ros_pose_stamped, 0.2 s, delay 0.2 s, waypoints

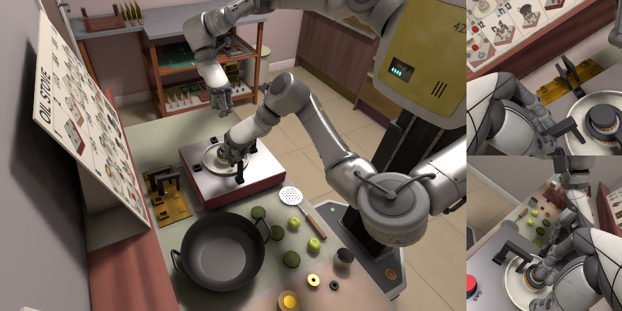R 511 -315 202, 0 0 -100, 2 100 0, 26, tips 15 29 135, 25 72 135, 7 72 136, -11 44 71. L 535 -150 151, 2 -10 -100, -100 0 -2, 7, tips 17 -38 134, 25 -61 136, 7 -61 135, -11 -47 60. Base. Camera 799 350 699, -32 -64 -69, -90 44 1
right_pose: {position: {x: 0.5105, y: -0.3150, z: 0.2022}, orientation: {x: -0.010, y: -1.000, z: -0.001, w: 0.001}}
right_gripper: {position: 0.0264}
right_thumb: {thumb_x: 0.0150, thumb_y: 0.0293, thumb_z: 0.1346}
right_index: {index_x: 0.0254, index_y: 0.0718, index_z: 0.1355}
right_middle: {middle_x: 0.0070, middle_y: 0.0720, middle_z: 0.1355}
right_ring: {ring_x: -0.0106, ring_y: 0.0437, ring_z: 0.0712}
left_pose: {position: {x: 0.5349, y: -0.1498, z: 0.1509}, orientation: {x: 0.705, y: -0.708, z: 0.041, w: 0.029}}
left_gripper: {position: 0.0067}
left_thumb: {thumb_x: 0.0166, thumb_y: -0.0384, thumb_z: 0.1338}
left_index: {index_x: 0.0255, index_y: -0.0610, index_z: 0.1358}
left_middle: {middle_x: 0.0067, middle_y: -0.0615, middle_z: 0.1353}
left_ring: {ring_x: -0.0111, ring_y: -0.0467, ring_z: 0.0603}
base: {forward: 0.0000, left: 0.0000, turn_left: 0.000}

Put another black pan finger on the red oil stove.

right_pose: {position: {x: 0.5104, y: -0.3148, z: 0.2023}, orientation: {x: -0.007, y: -1.000, z: -0.006, w: 0.005}}
right_gripper: {position: 0.0266}
right_thumb: {thumb_x: 0.0149, thumb_y: 0.0294, thumb_z: 0.1346}
right_index: {index_x: 0.0252, index_y: 0.0712, index_z: 0.1358}
right_middle: {middle_x: 0.0068, middle_y: 0.0722, middle_z: 0.1358}
right_ring: {ring_x: -0.0106, ring_y: 0.0442, ring_z: 0.0698}
left_pose: {position: {x: 0.5347, y: -0.1496, z: 0.1436}, orientation: {x: 0.707, y: -0.706, z: 0.035, w: 0.026}}
left_gripper: {position: 0.0000}
left_thumb: {thumb_x: 0.0156, thumb_y: -0.0574, thumb_z: 0.1268}
left_index: {index_x: 0.0238, index_y: -0.0497, index_z: 0.1315}
left_middle: {middle_x: 0.0057, middle_y: -0.0523, middle_z: 0.1307}
left_ring: {ring_x: -0.0111, ring_y: -0.0468, ring_z: 0.0603}
base: {forward: -0.0002, left: 0.0000, turn_left: 0.000}
